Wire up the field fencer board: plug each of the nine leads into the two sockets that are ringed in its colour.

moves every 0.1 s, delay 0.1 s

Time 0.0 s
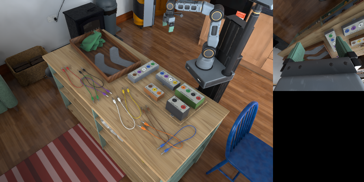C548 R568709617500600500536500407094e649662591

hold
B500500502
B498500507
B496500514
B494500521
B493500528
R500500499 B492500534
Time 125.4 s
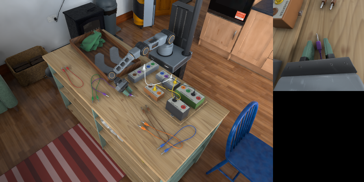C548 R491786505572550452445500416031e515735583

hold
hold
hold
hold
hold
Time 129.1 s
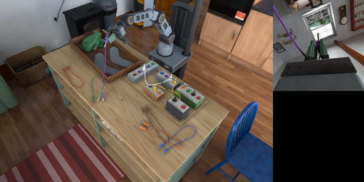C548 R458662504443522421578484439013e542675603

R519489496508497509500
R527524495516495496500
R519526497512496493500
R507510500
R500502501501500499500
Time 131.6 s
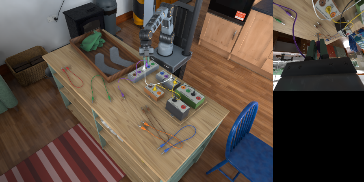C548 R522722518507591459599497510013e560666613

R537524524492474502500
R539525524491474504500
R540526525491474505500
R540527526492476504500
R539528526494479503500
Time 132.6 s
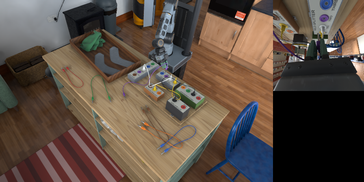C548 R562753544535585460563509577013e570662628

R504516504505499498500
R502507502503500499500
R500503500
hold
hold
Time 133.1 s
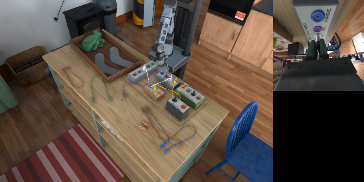C548 R564762545539587469562500578013e567663621

hold
R501504500499499500500
R501508501498499500500
R501508501
R500507500
R500509500
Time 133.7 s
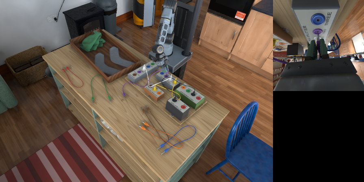C548 R564764546539586468562502579013e567663620

R500511500
R500507500
hold
R500501500
hold
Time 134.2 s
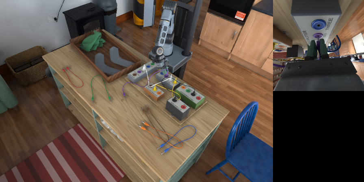C548 R564768545539586467562502579013e566664617

R500502500
R500512500
R500522500
R500523500
R500520500
R500516500
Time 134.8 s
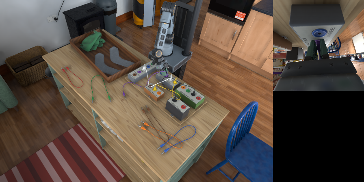C548 R564773545541585466562502579013e564665613

hold
R500508500
R500503500
R500502500
hold
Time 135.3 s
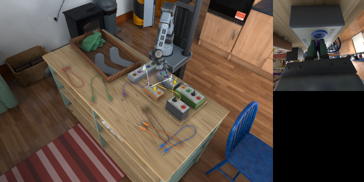C548 R564773545541585467562501579013e564666613

hold
R500500500
R500498500
hold
R500499500500500501517
hold
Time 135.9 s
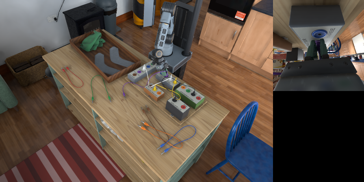C548 R564773545540586468562501579013e564665613

hold
hold
R500500500500500500500
hold
hold
hold
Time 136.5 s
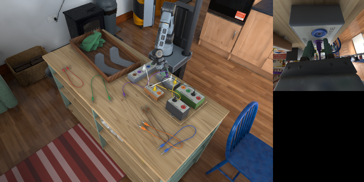C548 R564773545539586468562501579030e564665613

R492479504500502499504
R484460506501507498500
R477459500503518494500
R473471489506528489500
R470481481507534485500
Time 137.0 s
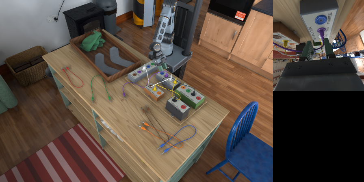C548 R557759546538585463575495566034e566663623

R470486480507536483500
R470489479507537481500
R469490479507537480500
R468491480507536479500
R468492481507535479500
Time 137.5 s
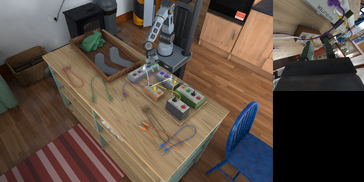C548 R540752535536578449591460504034e562664619

R468494481507535477500
R469497483507534476500
R468499483507533475500
R468501483507533474500
R468504484507532473500
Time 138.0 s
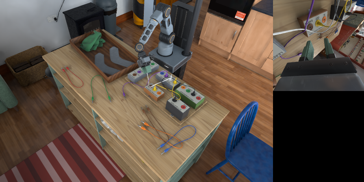C548 R523750525533570437549430448034e553668612

R468506485507531473500
R468509485507531472500
R469511485507530471500
R468514485507529470500
R467515485506529469500
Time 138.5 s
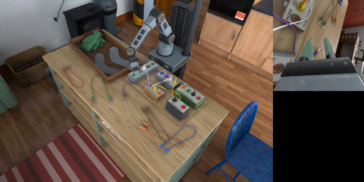C548 R506754517530563428474433430034e542675604

R467517485506528469500
R467519486506528468500
R466521485505528467500
R466521485504526469500
R472524488502520475500
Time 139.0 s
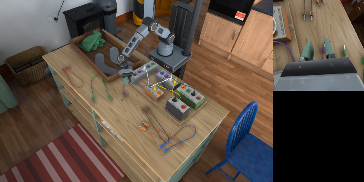C548 R487765509526555420414475455034e529688596

R480525492501514482500
R487519495501509489500
R493511497500506494500
R497505498500503498500
R499502499500501499500
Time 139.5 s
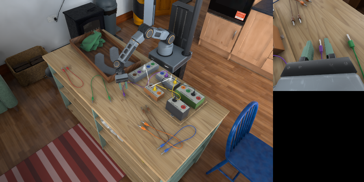C548 R479774505523550416404499474034e521700592

hold
hold
hold
R501515499500501500500
R501528499500503500500
R500529499
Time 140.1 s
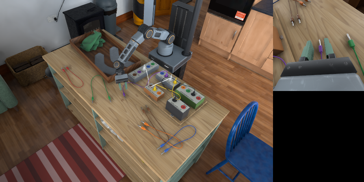C548 R479776505522550416403500475034e521702591

R500519500
R500514500
R500510500
R500505500
R500502500
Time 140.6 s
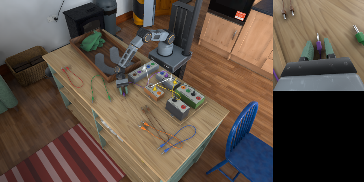C548 R479787505520550416403500477034e519708589

hold
R500502500501500500466
hold
hold
hold
R499502500500500501500
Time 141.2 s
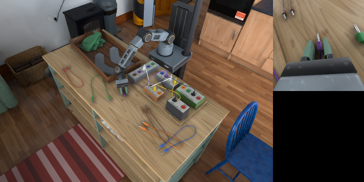C548 R479787505521550416403500476023e519708589

hold
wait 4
R500500499
R500498499500500500518
R500498499500500500500
R500498500
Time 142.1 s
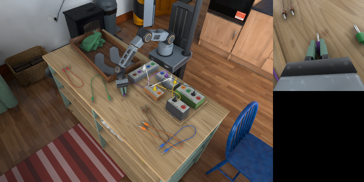C548 R479787504521550416403500476013e519707589

hold
R501500499
hold
R500500500
R499499502
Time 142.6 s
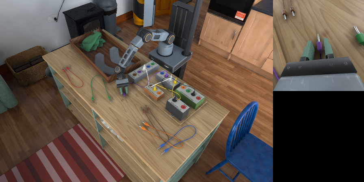C548 R480787504520550416403500476031e519707589

R499499503
R499502503
R500504501
R500504500
hold
